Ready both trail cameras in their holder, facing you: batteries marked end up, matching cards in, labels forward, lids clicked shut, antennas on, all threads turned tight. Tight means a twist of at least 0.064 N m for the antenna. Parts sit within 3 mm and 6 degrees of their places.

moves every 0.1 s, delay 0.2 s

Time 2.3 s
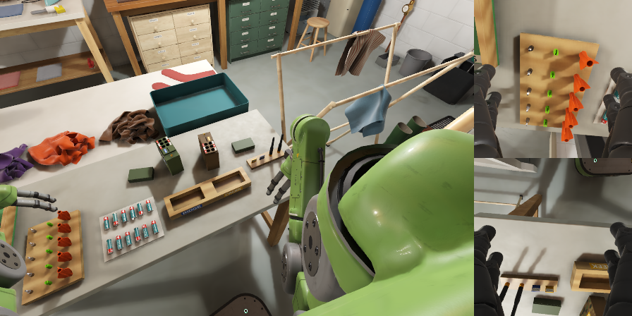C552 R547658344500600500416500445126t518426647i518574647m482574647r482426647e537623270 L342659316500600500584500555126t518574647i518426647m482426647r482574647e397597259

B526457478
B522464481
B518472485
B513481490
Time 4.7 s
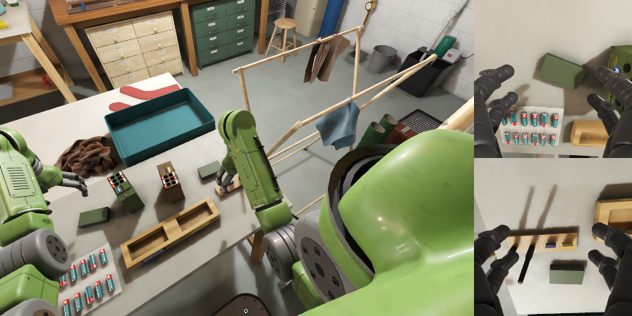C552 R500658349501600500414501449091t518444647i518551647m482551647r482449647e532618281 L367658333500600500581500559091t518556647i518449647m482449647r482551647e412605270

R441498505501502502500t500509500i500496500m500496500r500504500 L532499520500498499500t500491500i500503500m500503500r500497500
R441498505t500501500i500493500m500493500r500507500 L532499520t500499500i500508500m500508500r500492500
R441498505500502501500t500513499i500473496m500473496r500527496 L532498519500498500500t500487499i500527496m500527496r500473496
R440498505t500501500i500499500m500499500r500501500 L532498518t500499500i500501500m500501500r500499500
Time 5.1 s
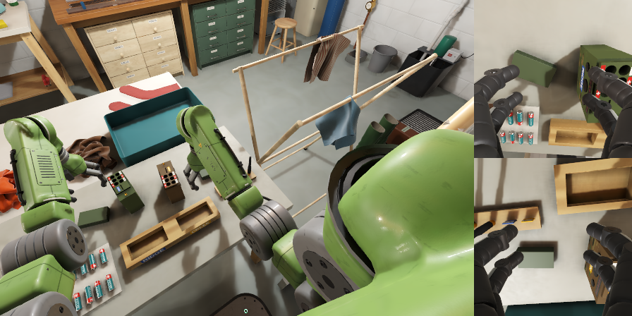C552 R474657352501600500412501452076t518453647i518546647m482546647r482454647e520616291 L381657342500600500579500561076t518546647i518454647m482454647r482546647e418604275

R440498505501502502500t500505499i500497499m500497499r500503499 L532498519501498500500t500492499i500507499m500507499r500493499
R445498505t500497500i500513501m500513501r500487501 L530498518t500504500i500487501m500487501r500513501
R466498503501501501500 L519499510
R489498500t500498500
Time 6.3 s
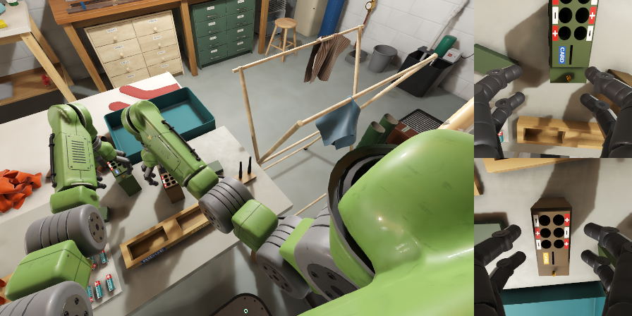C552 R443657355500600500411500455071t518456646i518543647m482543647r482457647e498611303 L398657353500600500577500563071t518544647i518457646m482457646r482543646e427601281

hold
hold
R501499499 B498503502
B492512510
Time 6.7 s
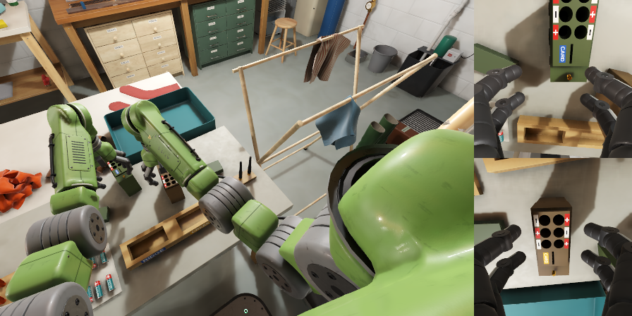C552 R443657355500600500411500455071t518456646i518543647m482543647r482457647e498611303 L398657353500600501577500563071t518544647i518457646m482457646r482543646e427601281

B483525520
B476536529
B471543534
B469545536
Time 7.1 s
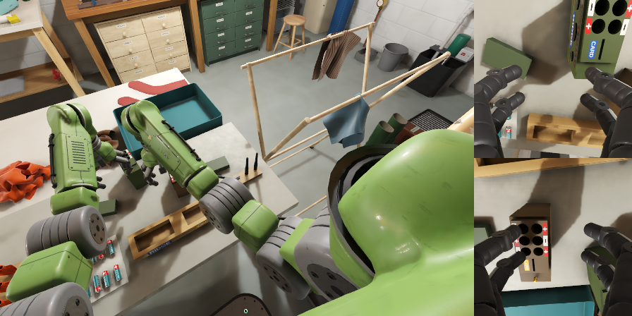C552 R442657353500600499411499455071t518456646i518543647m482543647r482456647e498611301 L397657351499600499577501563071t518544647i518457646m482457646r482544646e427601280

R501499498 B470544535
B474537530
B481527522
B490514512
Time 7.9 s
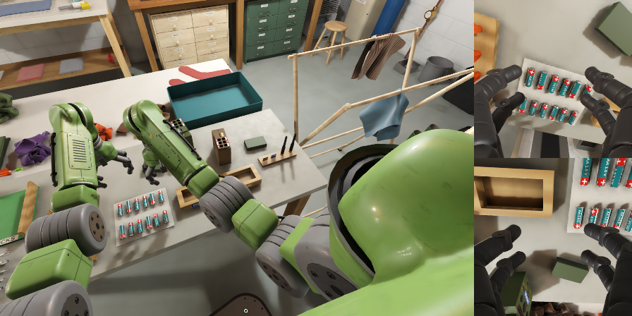C551 R443657356500600500411500455071t518456646i518544647m482543647r482456647e499611305 L398657354500600501577499563071t518544647i518457646m482457646r482544646e428601283

hold
hold
hold
hold
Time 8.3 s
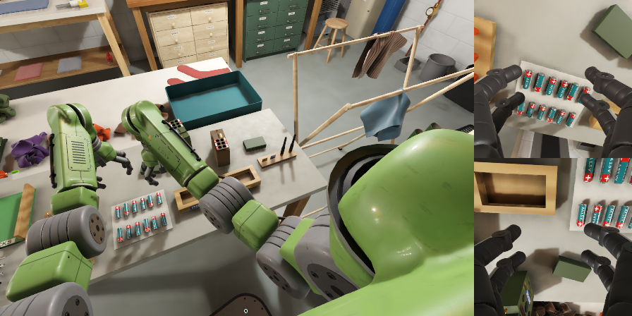C552 R443657354500600500411500455071t518456646i518544647m482543647r482456647e498611302 L398657353500600500577500563071t518544647i518457646m482457646r482544646e427601280

hold
hold
R510499511500482500500
R518499521500463500500
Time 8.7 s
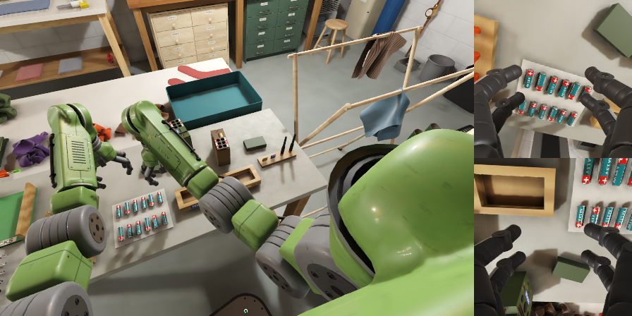C552 R443657355500600500411500455071t518456646i518544647m482543647r482456647e498611303 L397657353500600500577500563071t518544647i518457646m482457646r482544646e427601281

R522499525500457500500
R522499526500457500500
R522499527500457500500
R521499527500457500500
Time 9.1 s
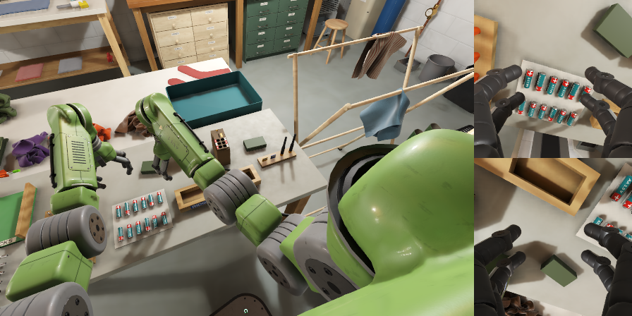C552 R450657364500600500445500416071t518456646i518544647m482544647r482456647e501609306 L398657353500600501577500563071t518544647i518457646m482457646r482544646e427601281

R521500526501457501500
R521500525501457501500
R521499525501457500500
R521499525501457500500
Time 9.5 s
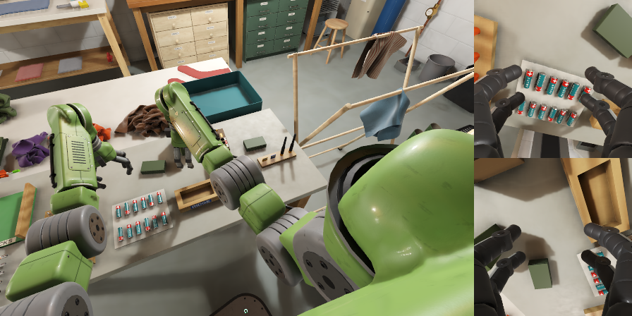C552 R459658376499600500508500400071t518456646i518544647m482544647r482456647e504604312 L398657353500600500577500563071t518544647i518457646m482457646r482544646e427601281

R521499526500457500500
R521499526501457500500
R521499526501458500500e505488519
R521499525501458500500e505493521 Le499498502
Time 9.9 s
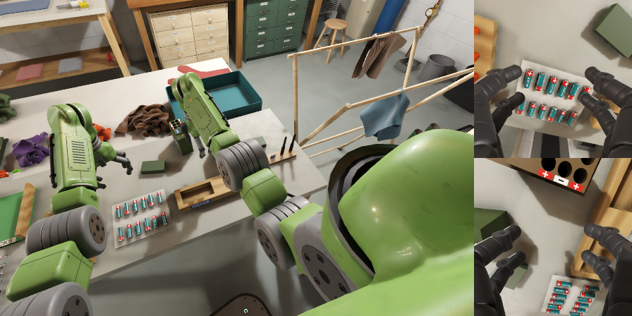C552 R468657389500600499568500426071t518456646i518544647m482544647r482456647e506598320 L398657353500600501577500563071t518544647i518457646m482457646r482544646e427601281

R521499525501457500500e505494521 Le499496502
R521499526501456500500e505491522 Le499494502
R521499525501457500500e505489523 Le498495501
R519499523501460500500e505485521
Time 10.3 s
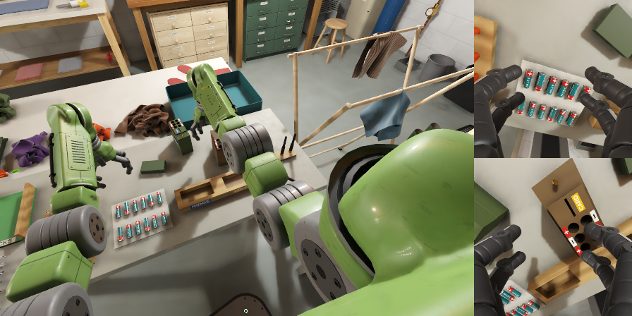C552 R477658401500600499598500483071t518456646i518544647m482544647r482456647e509594329 L398657353500600500577500563071t518544647i518457646m482457646r482544646e427601281

R512499513501476500500e503489514 Le499498502
R504498503501491500500e501495505
Re500498501
R500498496
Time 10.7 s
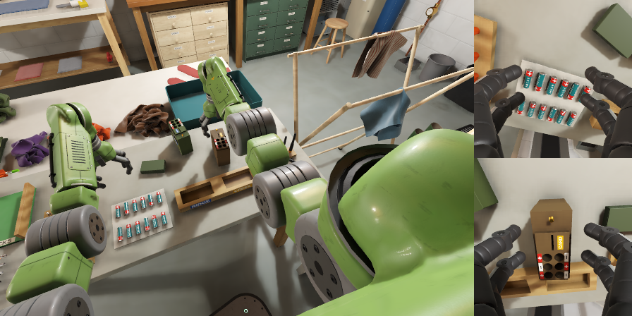C552 R484658409500600499596500529071t518456646i518544647m482544647r482456647e511588336 L398656353500600500577500563071t518544647i518457646m482457646r482544646e427601280

R500498496500501500500
R500501497
R500512497
R500522496
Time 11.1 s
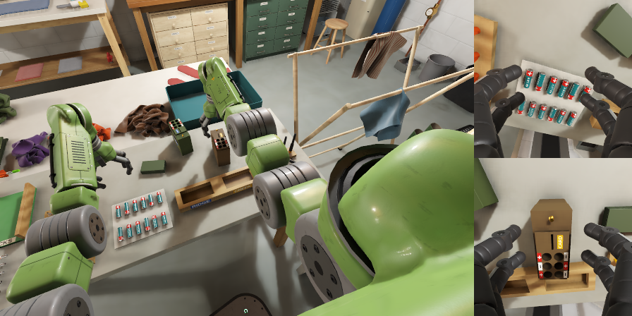C552 R484658409500600500596500529071t518456646i518544647m482544647r482456647e511589337 L398657353500600500577500563071t518544647i518457646m482457646r482544646e427601281

R500527495
R500524496
R500514497
hold
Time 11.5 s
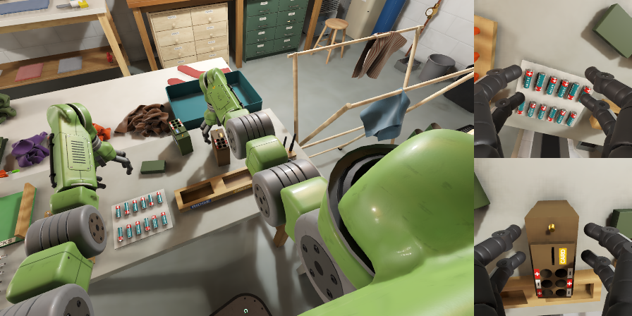C552 R483668408500600499596500529071t518456646i518544647m482544647r482456647e511592337 L398657353500600500577500563071t518544647i518457646m482457646r482544646e427601280

hold
hold
hold
hold
R500498496
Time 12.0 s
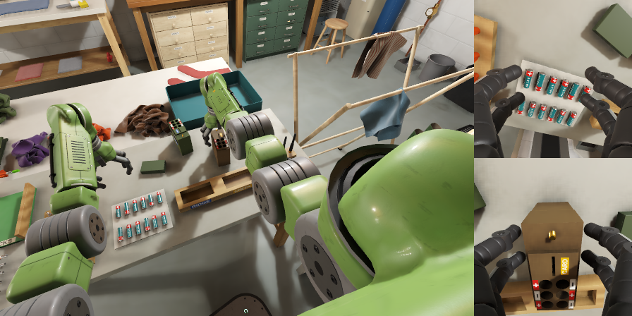C552 R483670409500600500596500529071t518456646i518544647m482544647r482456647e511593337 L398657353500600500577500563071t518544647i518457646m482457646r482544646e427601281

R500497494
hold
hold
hold
Rt500502500i500498500m500498500r500502500
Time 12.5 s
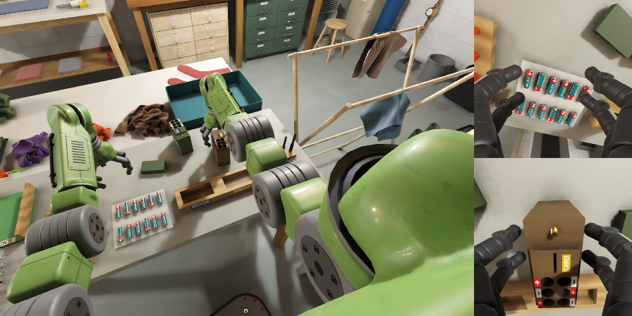C552 R483670408500600500596500529071t518456646i518544647m482544647r482456647e511594336 L398657353500600500577500563071t518544647i518457646m482457646r482544646e427601281

R502499498t500507500i500493500m500493500r500507500
Rt500512500i500488500m500488500r500512500
Rt500512500i500488500m500488500r500512500
Rt500502500i500496500m500496500r500504500
Rt500511497i500483496m500483496r500517496
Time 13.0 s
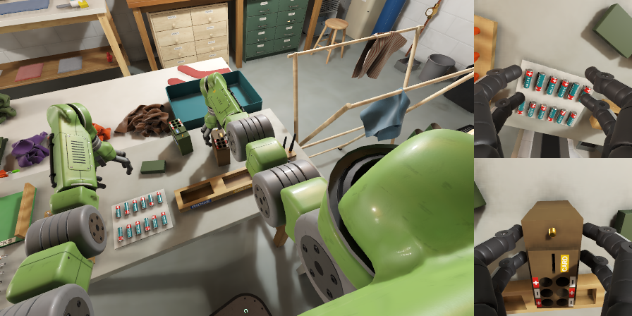C552 R483670408500600500596500529060t518462647i518538647m482538647r482462647e511594336 L398657353500600500577500563071t518544647i518457646m482457646r482544646e427601281

Rt500522493i500468489m500468489r500531489
R501494497500501500500t500530489i500459483m500459483r500540483
R503474493500506500500t500528490i500461484r500539484
R508455486500513500500m500461484
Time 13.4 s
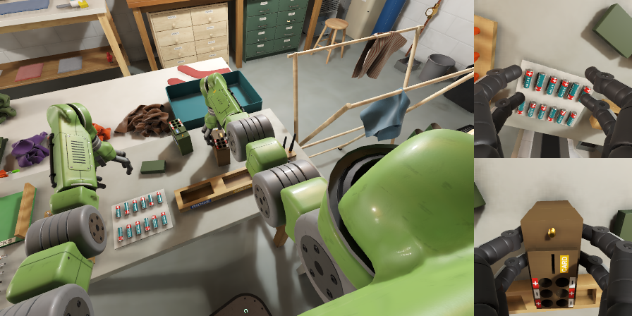C552 R484670408500600500596500529048t518468646i518532646m482532646r482468646e511594336 L398657353500600500577500563071t518544647i518457646m482457646r482544646e427601280

R516464473499526499500t500527491
R523482462497538498500
R526495457497544498500
R525498458497545498500
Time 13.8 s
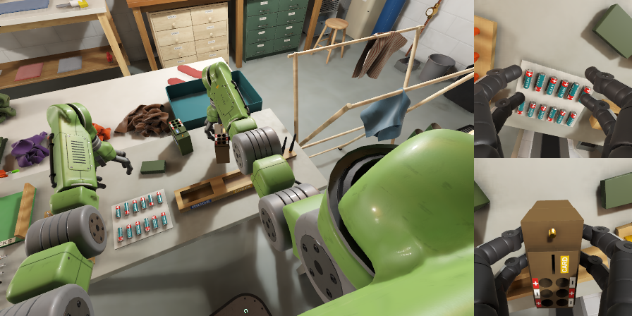C552 R489657400500600499600500500047t518469646i518532646m482532646r482469646e515596329 L398657352500600500577500563071t518544647i518457646m482457646r482544646e427601280

R525501459496545498500
R526501460496545498500
R526501459496545498500
R524500461496542498500e514508471
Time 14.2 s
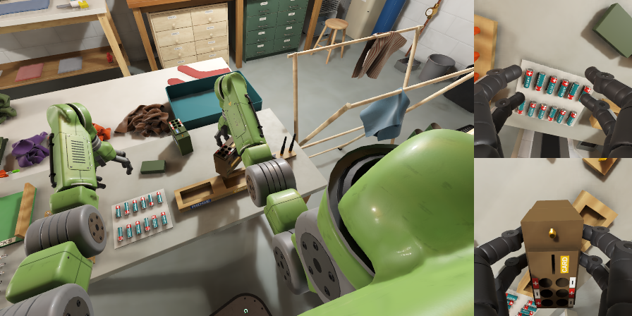C552 R500657383500600495578497437047t518469646i518532646m482532646r482469646e522607315 L397657353500600500577500563071t518544647i518457646m482457646r482544646e427601281

R514499475497527498500e508500483 Le499498501
R505498491e502497497
Re499498503
hold
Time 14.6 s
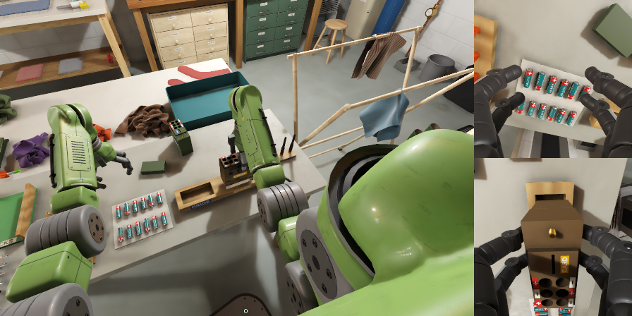C552 R508658370499600492539493408047t518469646i518532646m482532646r482469646e528612303 L397657353500600501577500563071t518544647i518457646m482457646r482544646e427601281

hold
hold
R500498498
hold
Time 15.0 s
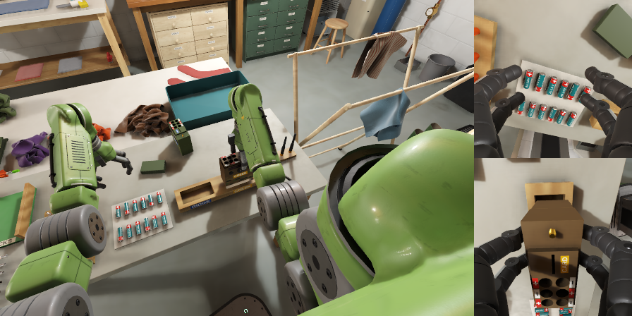C552 R508658370500600491539492408047t518469646i518532646m482532646r482469646e528611302 L397657353500600500577500563071t518544647i518457646m482457646r482544646e427601280

hold
hold
R501502500500500502500
R503506502
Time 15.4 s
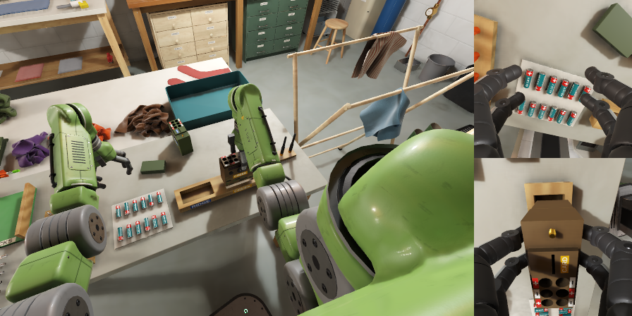C552 R508658370500600491539492408047t518469646i518532646m482532646r482469646e528611303 L397657353500600500577500563071t518544647i518457646m482457646r482544646e427601281

R503506501
R502504499
R501503498
R500502499500500501500
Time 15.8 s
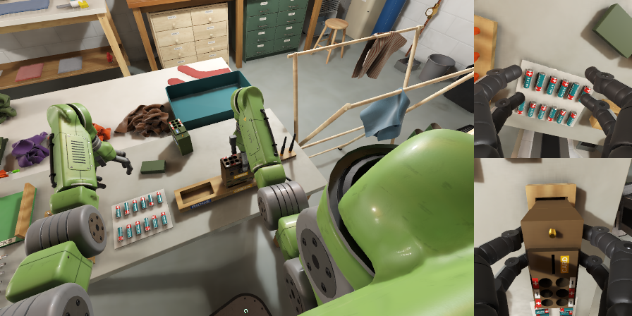C552 R509661371498600491539492408047t518469646i518532646m482532646r482469646e529613303 L397657353500600500577500563071t518544647i518457646m482457646r482544646e427601281

R500500501
R501499502
R501501498503501500500
R500503495505500500500
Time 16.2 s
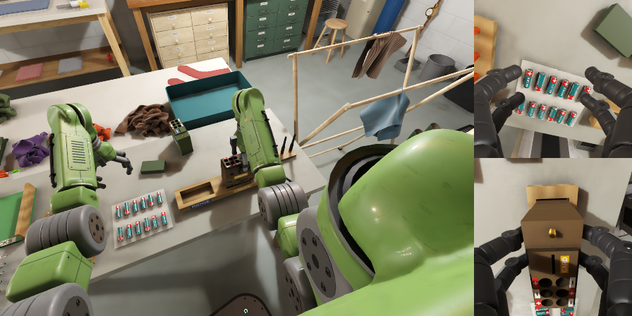C552 R509662372497600491539492408047t518469646i518532646m482532646r482469646e529614303 L397657353500600500577500563071t518544647i518457646m482457646r482544646e427601281

R499504494506500500500
R499504494505500500500
R499505495503500500500
R499507496502500500500
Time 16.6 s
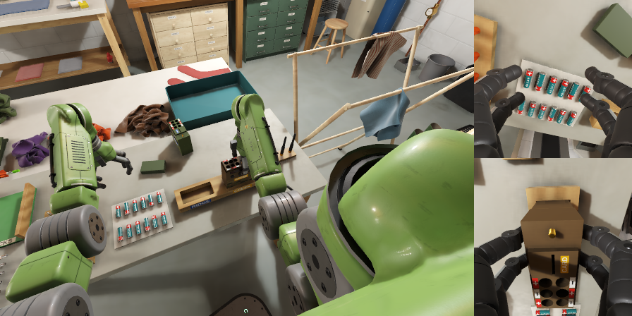C552 R509665371498600497538498408047t518469646i518532646m482532646r482469646e529618300 L397657353500600500577500563071t518544647i518457646m482457646r482544646e427601281

R499507497
R500505498
hold
hold
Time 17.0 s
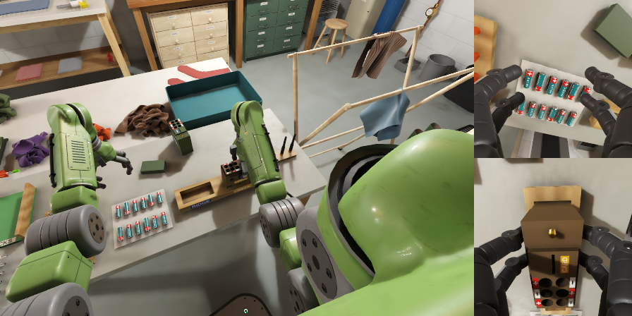C552 R509668370498600499539500408047t518469646i518532646m482532646r482469646e530621297 L397657353500600500577500563071t518544647i518457646m482457646r482544646e427601281

R500500498t500521494i500470490m500469490r500530490
Rt500507499i500489498m500489498r500511498
R500500499t500499500i500501500m500501500r500499500
Rt500499500i500501500m500501500r500499500
Rt500499500i500502500m500502500r500499500
Rt500498500i500502500m500502500r500499500
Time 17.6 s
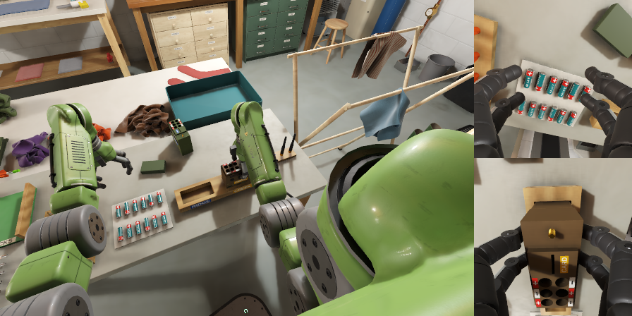C552 R509668370498600500539500408050t518467646i518533646m482533646r482467646e530621297 L397657353500600500577500563071t518544647i518457646m482457646r482544646e427601281

Rt500495500i500505500m500506500r500494500
Rt500489500i500510500m500509500r500489500
Rt500492500i500508500r500491500
hold
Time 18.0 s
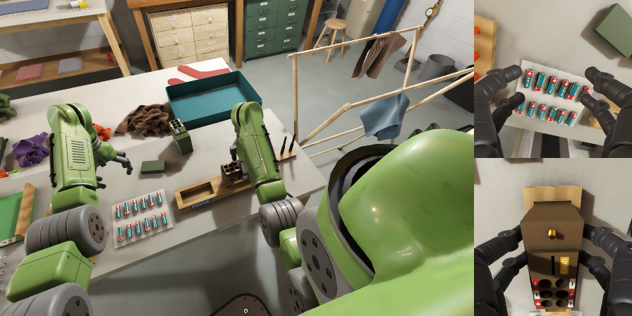C552 R509669370498600499539500408058t518463646i518537646m482537646r482463646e530621297 L397657353500600500577500563071t518544647i518457646m482457646r482544646e427601281

hold
hold
Rt500500501i500501501
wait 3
R500496498
R500481498
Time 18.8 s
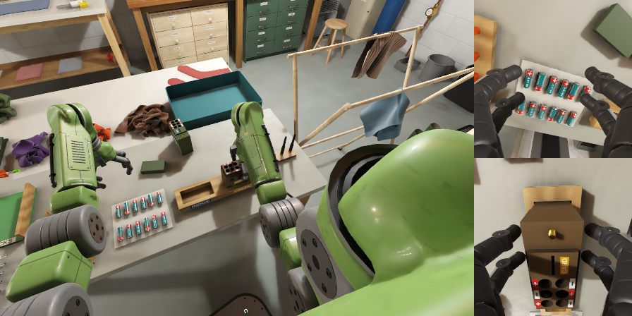C552 R509669370498600499539500408072t518456647i518544647m482544646r482456646e530621297 L397657353500600500577500563071t518544647i518457646m482457646r482544646e427601281

R500464499
R500456499
R500459498
R500475498e499479504 Le499498500
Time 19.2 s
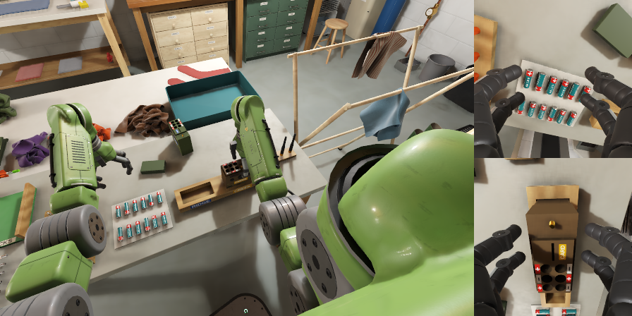C552 R509661370498600500539501408072t518457647i518544647m482544646r482456646e530617297 L397657353500600500577500563071t518544647i518457646m482457646r482544646e427601281

R500491499
hold
hold
hold
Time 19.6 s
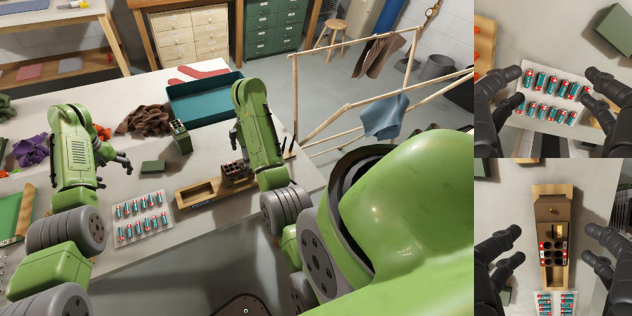C552 R509649370498600500539500408072t518457647i518544647m482544646r482456646e529609299 L397657353500600500577500563071t518544647i518457646m482457646r482544646e427601281

L500485498
L500473498
L501479498
L501493497
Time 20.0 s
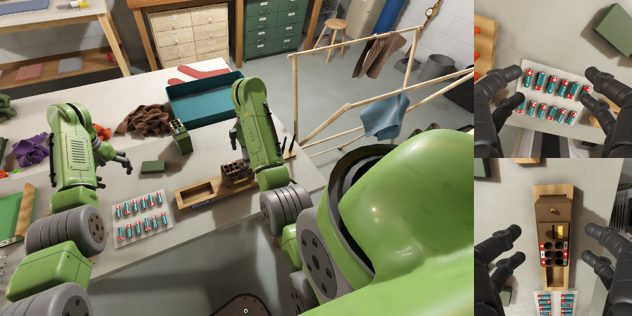C552 R509650370498600499539500408072t518457647i518544647m482544646r482456646e530609298 L397655353500600500577500563071t518544647i518457646m482457646r482544646e427601281

hold
hold
hold
hold
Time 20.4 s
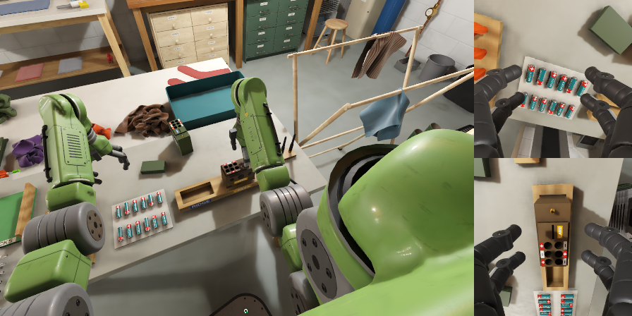C552 R509649370498600499539500408072t518457647i518544647m482544646r482456646e529609299 L397650353500600501577500563071t518544647i518457646m482457646r482544646e427599282

R500499498 L500499497
hold
L500499497
hold
hold
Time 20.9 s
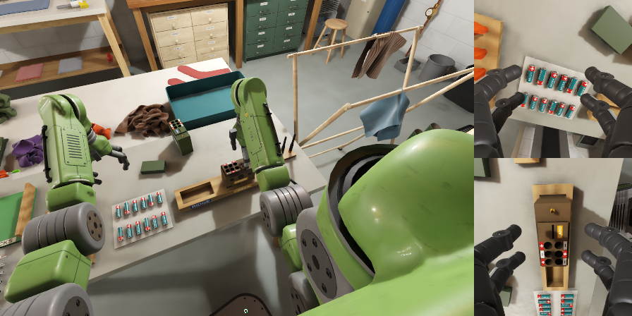C552 R509650370498600499539500408072t518457647i518544647m482544646r482456646e529609299 L397650353500600500577500563071t518544647i518457646m482457646r482544646e427600282

hold
B503498492
B508494477
B514490461
B518486449
B521483440
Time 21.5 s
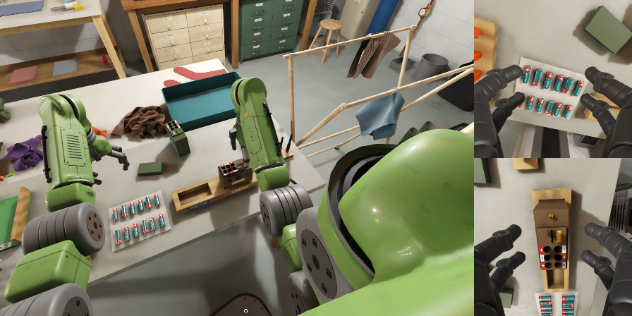C551 R509649371498600500539501408072t518457647i518544647m482544646r482456646e530609300 L398649353500600501577499563071t518544647i518457646m482457646r482544646e427600283

B523481433
B524481431
B523482434
B520484441
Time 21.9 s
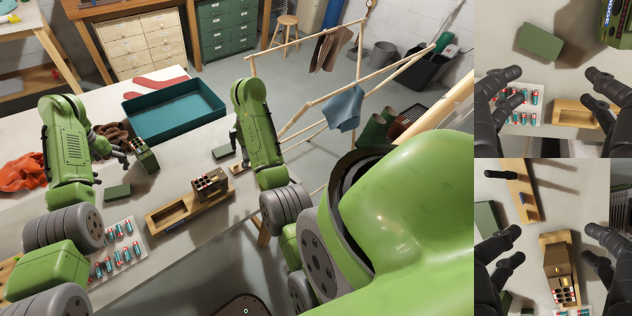C552 R509650370498600499539500408072t518457647i518544647m482544646r482456646e530609299 L397650353500600500577500563071t518544647i518457646m482457646r482544646e427599281

B517487450
B512491464
B507495479
hold
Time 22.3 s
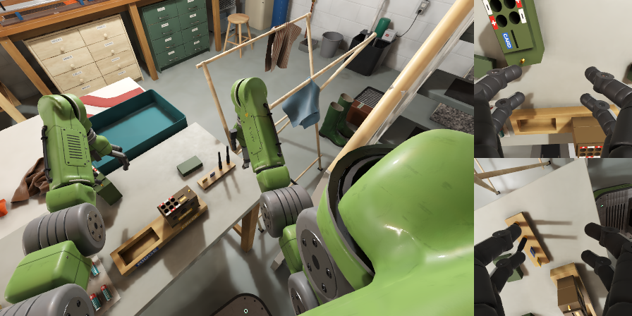C552 R509650369497600499539500408072t518457647i518544647m482544646r482456646e529609297 L397650352500600500577500563071t518544647i518457646m482457646r482544646e426600280

hold
hold
hold
hold
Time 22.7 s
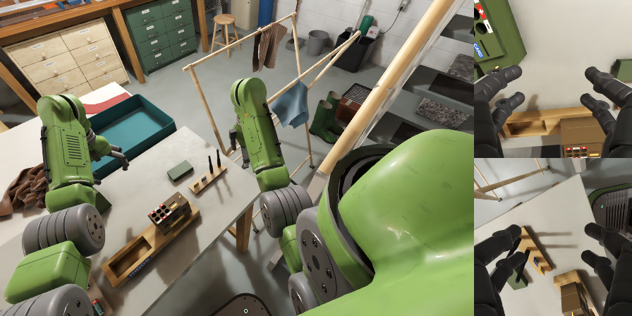C552 R509649369498600499539500408072t518457647i518544647m482544646r482456646e529609298 L397650352500600500577500563071t518544647i518457646m482457646r482544646e426600281

hold
hold
hold
hold
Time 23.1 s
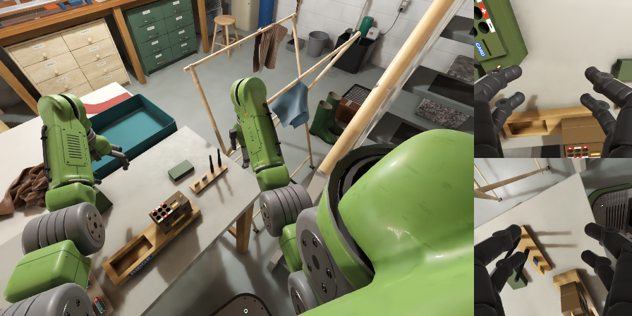C552 R509650370498600499539500408072t518457647i518544647m482544646r482456646e529609299 L397650353500600500577500563071t518544647i518457646m482457646r482544646e427599281

L495500495500481500500
L491502494500462500500
L489502493500456500500
L489502493500456500500
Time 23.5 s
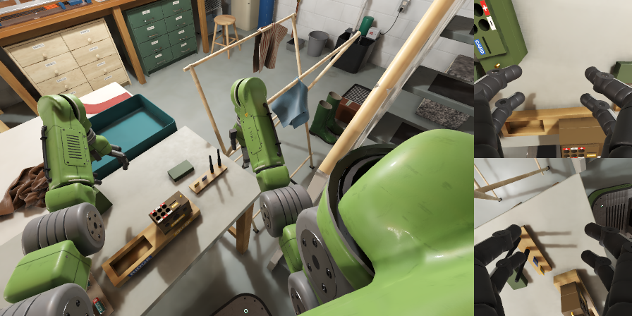C552 R509649370498600500539500408072t518457647i518544647m482544646r482456646e529609299 L396650352500600500570500572071t518544647i518457646m482457646r482544646e426600281

L489502494500455500500
L490502494500455500500
L490502493500455500500
L489502493500455500500
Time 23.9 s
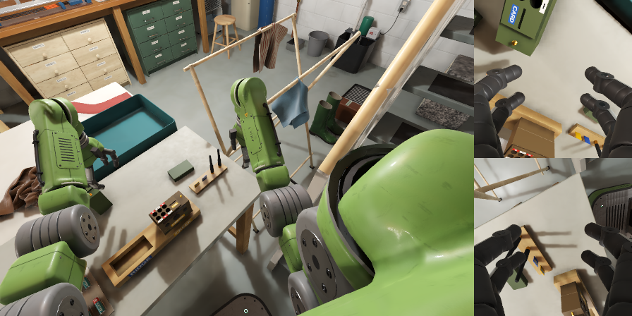C552 R509650370498600499539500408072t518457647i518544647m482544646r482456646e530609298 L392651350500600500509500600071t518544647i518457646m482457646r482544646e424600280

L489502493500456500500
L490503493500456500500
L490502493500455500500
L490501494500455500500
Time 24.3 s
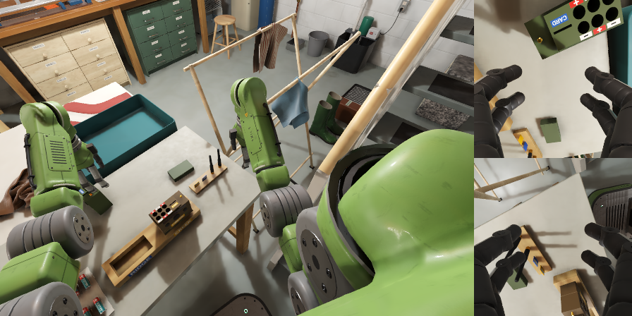C552 R509650370498600499539500408072t518457647i518544647m482544646r482456646e529609299 L387653348500600500444500583071t518544647i518457646m482457646r482544646e421600279

L490502494500456500500
L490502493500456500500
L490503493500456500500
L489502493500455500500
